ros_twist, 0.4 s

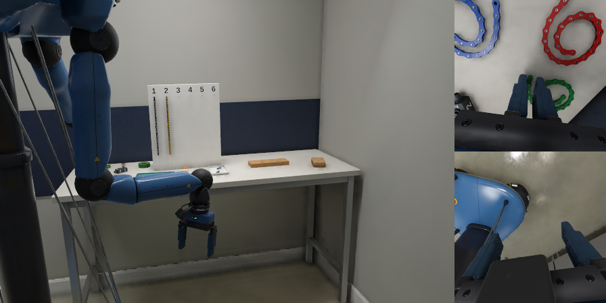R 318 -274 726, -15 -1 -99, 40 -91 -5, 94. L 419 672 807, 0 0 -100, 22 97 0, 13. Base. Camera -299 -1099 1283, 66 71 -23, 73 -68 -2

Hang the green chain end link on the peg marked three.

right_twist: {linear: {x: 0.000, y: 0.000, z: 0.000}, angular: {x: 0.00, y: 0.00, z: 0.00}}
right_gripper: {position: 0.094}
left_twist: {linear: {x: -0.001, y: 0.001, z: -0.034}, angular: {x: 0.00, y: 0.00, z: 0.00}}
left_gripper: {position: 0.013}
cmd_vel: {linear: {x: 0.000, y: 0.000}, angular: {z: 0.000}}
